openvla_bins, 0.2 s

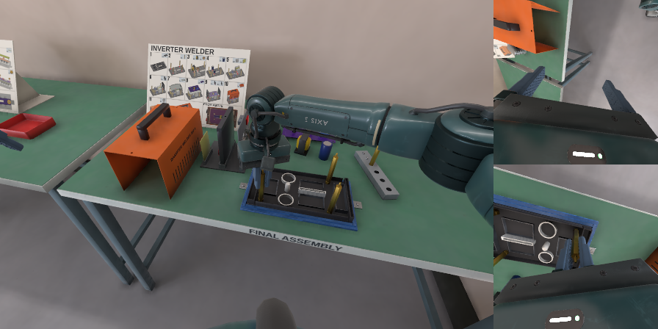R 38 44 579, 0 76 65, -97 16 -18, 13. L -377 22 328, 6 41 91, -26 89 -38, 110. Base. Head 6 41. Camera 1298, 0 -76 -65

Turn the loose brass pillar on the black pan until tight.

128 128 128 128 133 133 21 128 128 128 128 128 128 255 128 128 128 128 128
